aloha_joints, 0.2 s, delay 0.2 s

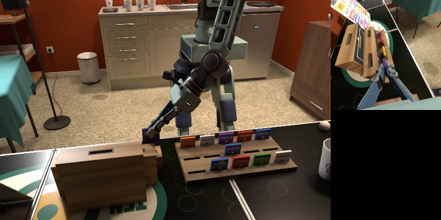R joints 2 53 -21 101 124 -30 127, 497 -346 153, -2 -68 -74, -100 3 0, 8. Torso joints 373. Base. Camera 1135 -416 596, -85 15 -50, 18 98 -2
[0.035, 0.927, -0.371, 1.756, 2.171, -0.531, 2.222, 0.06, 0.373, 0.000, 0.000, 0.000]

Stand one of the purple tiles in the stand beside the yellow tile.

[0.046, 1.002, -0.396, 1.727, 2.143, -0.479, 2.268, 0.00, 0.373, 0.000, 0.000, 0.000]
